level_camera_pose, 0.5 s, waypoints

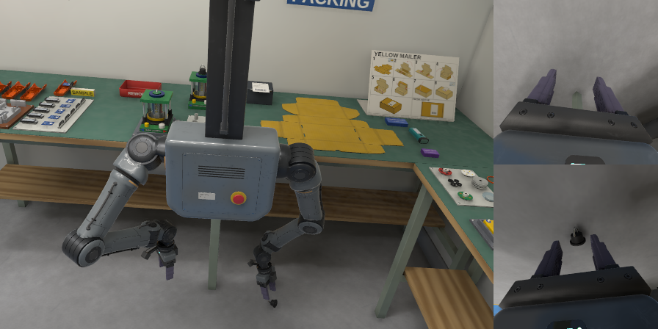R 228 1432 1263, 26 95 -16, 53 0 85, 52. L -226 1224 1164, 0 100 0, -51 0 86, 68. Base. Camera 1501, 4 51 86, 100 -9 0
R557858566526595484553500585052 L444806541500600500449500586068 B500500500

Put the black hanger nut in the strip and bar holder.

R561872563526595484552500585052 L443806541
